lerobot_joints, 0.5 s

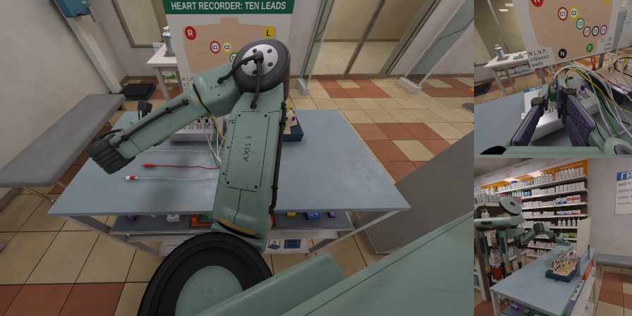R joints 40 121 -97 132 47 -113 -49, 738 4 1025, 77 -60 -21, -63 -77 -11, 11. Torso joints 618. Base. Camera 228 -27 1343, 60 -23 -76, -36 -93 0
{"j1.pos": 40.4, "j2.pos": 120.5, "j3.pos": -97.1, "j4.pos": 131.5, "j5.pos": 46.6, "j6.pos": -113.4, "j7.pos": -49.4, "grip.pos": 9, "t1.pos": 618.0, "forward.pos": 0.0, "left.pos": 0.0, "turn_left.pos": 0.0}

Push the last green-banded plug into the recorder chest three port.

{"j1.pos": 41.2, "j2.pos": 114.0, "j3.pos": -110.4, "j4.pos": 128.1, "j5.pos": 23.6, "j6.pos": -111.0, "j7.pos": -57.7, "grip.pos": 0, "t1.pos": 616.8, "forward.pos": -0.1, "left.pos": -0.1, "turn_left.pos": 0.0}
